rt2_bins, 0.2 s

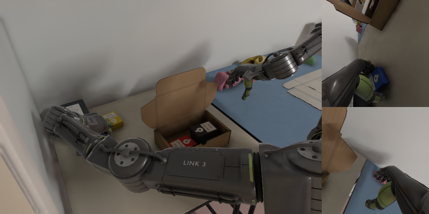R 477 -117 114, 26 -5 -96, 95 -17 27, 70, tips 15 4 125, 21 89 125, 4 89 125, -12 90 122, -27 91 108. L 636 401 19, 43 1 -90, -3 100 0, 69, tips 15 -4 125, 21 -88 126, 4 -89 125, -12 -89 122, -27 -88 110. Base. Camera -35 552 616, 68 -43 -59, -55 -83 -3

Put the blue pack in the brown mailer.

0 128 128 128 128 128 128 68 128 128 128 128 128 128 128 128 128 128 128 128 128 128 128 128 128 128 128 128 128 70 128 128 128 128 128 128 128 128 128 128 128 128 128 128 128 128 128 128
